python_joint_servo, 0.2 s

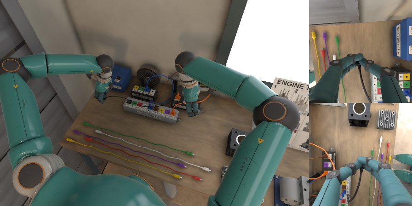R joints 140 48 -103 89 115 -93 -125, 505 -114 1022, -1 -26 -97, -99 -13 5, 0, tips 0 -6 143, 12 1 144, -12 14 148. L joints 133 75 -115 103 -80 80 42, 506 324 929, 0 26 -97, 99 -10 -3, 0, tips 0 5 142, 12 -1 144, -12 -15 147. Torso joints 415. Base. Camera 5 -138 1685, 57 22 -79, 34 -94 -2
right.servo_j([2.445, 0.840, -1.791, 1.553, 2.014, -1.615, -2.186])
right.gripper.move(0.000)
right.move_thumb(0.000, -0.006, 0.143)
right.move_index(0.012, 0.001, 0.144)
right.move_middle(-0.012, 0.014, 0.148)
left.servo_j([2.323, 1.311, -2.014, 1.792, -1.389, 1.401, 0.730])
left.gripper.move(0.000)
left.move_thumb(0.000, 0.005, 0.142)
left.move_index(0.012, -0.001, 0.144)
left.move_middle(-0.012, -0.015, 0.147)
torso.move(0.415)
base.move(0.000, 0.000, 0.000)

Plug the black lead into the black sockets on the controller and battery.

right.servo_j([2.449, 0.846, -1.747, 1.478, 2.054, -1.555, -2.180])
right.move_thumb(0.000, 0.002, 0.139)
right.move_index(0.012, -0.002, 0.142)
right.move_middle(-0.012, 0.000, 0.142)
left.servo_j([2.304, 1.378, -1.970, 1.729, -1.320, 1.328, 0.670])
left.move_thumb(0.000, -0.001, 0.139)
left.move_index(0.012, 0.002, 0.142)
left.move_middle(-0.012, -0.002, 0.142)
torso.move(0.417)
